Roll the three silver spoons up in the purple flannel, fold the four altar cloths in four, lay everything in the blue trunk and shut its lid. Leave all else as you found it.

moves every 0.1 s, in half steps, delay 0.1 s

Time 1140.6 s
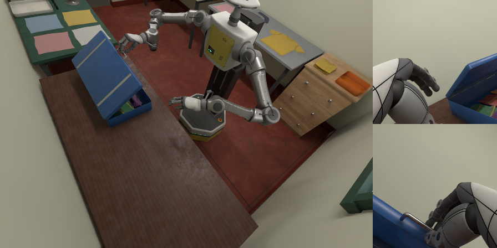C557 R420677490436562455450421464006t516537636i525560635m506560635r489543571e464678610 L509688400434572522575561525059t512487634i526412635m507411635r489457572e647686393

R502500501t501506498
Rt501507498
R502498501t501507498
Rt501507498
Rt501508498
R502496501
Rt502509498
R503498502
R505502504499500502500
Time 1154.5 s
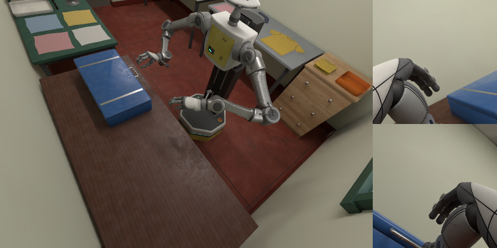C557 R443710506427543448465410475043t514521634i525580635m507581635r489543571e486702626 L509688400434572522575562525059t512487634i526412635m507411635r489457572e647686393

R497454500506500492500t500499500i500501500m500501500
R492452497505500491500t499496500i500504500m500504500
R488450493505500491500t500499500i500501500m500501500
R485448490506500492500t499496500i500504500m500504500e469466488
R479446488506500492500t500499500i500501500m500501500e464460484
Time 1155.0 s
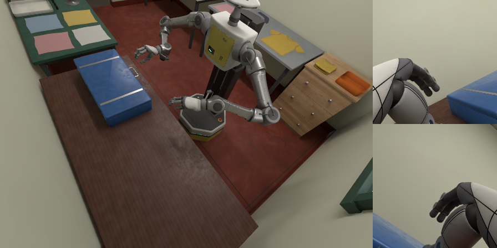C557 R440698505431552450458414470050t513518634i525584635m507584635r489543571e481694626 L509688400434572522575561525059t512487634i526412635m507411635r489457572e647687393

R476442486507500491500t499496500i500504500m500504500e464458482
R472440481507500491500t500499500i500501500m500501500e462456477
R467438477507500491500t499496500i500504500m500504500e459452471
R461436475509502489500t500499500i500501500m500501500e456446465
R457434471510502487500t499496500i500504500m500504500
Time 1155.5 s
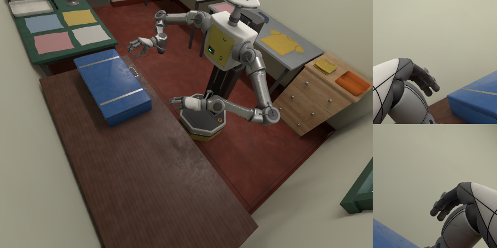C557 R432684499436562454450421464058t513514634i525588635m507589635r489543571e470682620 L509688400434572522575562525059t512487634i526412635m507411635r489457572e647686393

R457436471509500489500t499494500i500506500m500505500
R472458481503500492500i500505500
R489482494
R500496503500500500500
hold
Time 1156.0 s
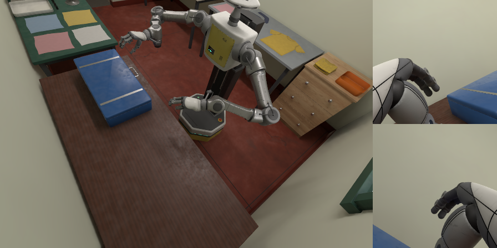C557 R426675495440567457446426461069t512508634i525593635m507593635r489543571e465674615 L509688400434572522575562525059t512487634i526412635m507411635r489457572e647686393

hold
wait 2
R502500501
R500500500
hold
hold
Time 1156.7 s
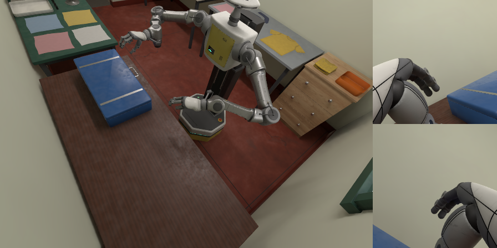C557 R425676495440567457446426461069t512508634i525593635m507593635r489543571e465674615 L509688400434572522575561525059t512487634i526412635m507411635r489457572e647686393

hold
hold
hold
hold
hold
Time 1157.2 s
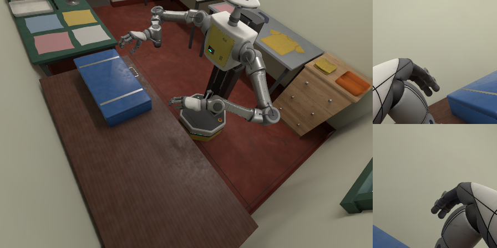C557 R425676495440567457446426461069t512508634i525593635m507593635r489543571e465674615 L509688400434572522575561525059t512487634i526412635m507411635r489457572e647686393

hold
hold
hold
hold
hold
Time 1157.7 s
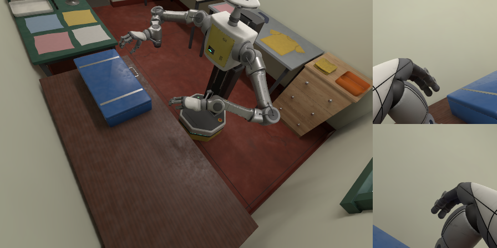C557 R425676495440567457446426461069t512508634i525593635m507593635r489543571e465674615 L509688400434572522575561525059t512487634i526412635m507411635r489457572e647686393

done
